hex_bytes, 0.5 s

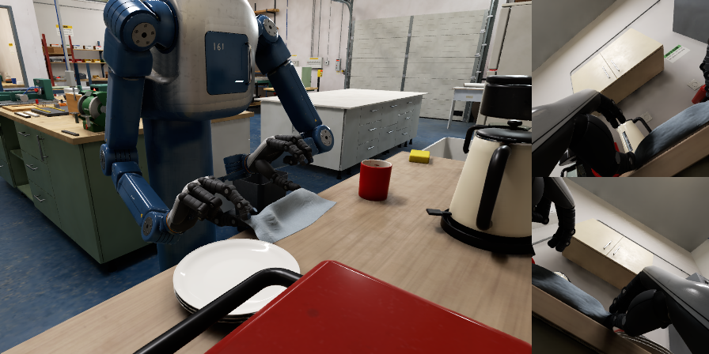R -45 306 643, 83 10 -55, 8 -100 -6, 0, tips 23 52 178, 35 70 178, 12 71 178, -15 61 79, -31 60 72. L 92 276 841, 71 29 -64, -21 96 20, 66, tips 21 -22 176, 34 -109 178, 9 -109 178, -14 -58 93, -31 -55 85. Camera 344, 0 32 95, 100 0 0

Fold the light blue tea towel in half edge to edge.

800800800800800800FFF8008008008008008008008008008008008008008008007F972782D3BC8018078778027F17FC800800800800800800800800800800800800
